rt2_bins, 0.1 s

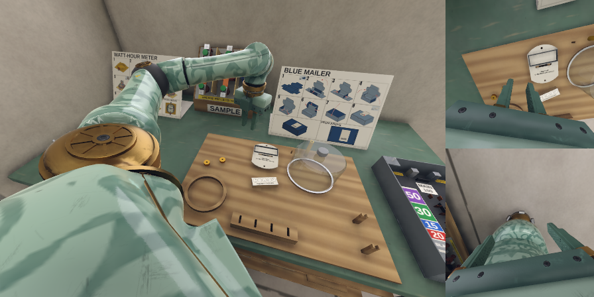R 167 -253 440, -1 0 -100, -63 -78 0, 110. L 450 440 1016, 0 0 -100, 31 -95 0, 28. Base. Head 58 44. Camera 112 70 1369, 38 61 -69, 85 -52 0

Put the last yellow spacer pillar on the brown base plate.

0 128 128 128 128 128 128 0 147 115 127 127 128 138 191 128 128 128 128 128
